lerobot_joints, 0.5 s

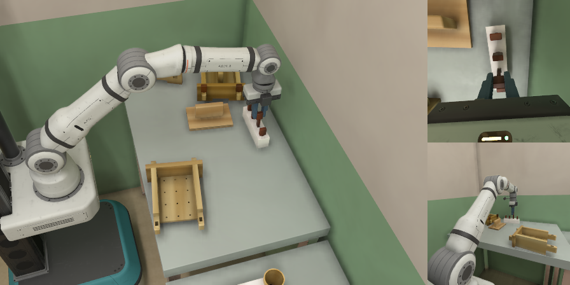R joints 5 43 56 0 80 87, 732 -59 100, 0 0 -100, 100 -4 0, 20. Torso joints 292. Base. Camera 250 -961 1152, 22 60 -77, 95 -31 3
{"j1.pos": 5.0, "j2.pos": 43.4, "j3.pos": 56.1, "j4.pos": 0.0, "j5.pos": 80.5, "j6.pos": 87.3, "grip.pos": 18, "t1.pos": 292.2, "forward.pos": 0.0, "left.pos": 0.0, "turn_left.pos": 0.0}

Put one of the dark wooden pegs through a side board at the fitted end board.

{"j1.pos": 9.0, "j2.pos": 27.3, "j3.pos": 78.1, "j4.pos": 0.1, "j5.pos": 74.4, "j6.pos": 86.2, "grip.pos": 0, "t1.pos": 292.2, "forward.pos": 0.0, "left.pos": 0.0, "turn_left.pos": 0.0}
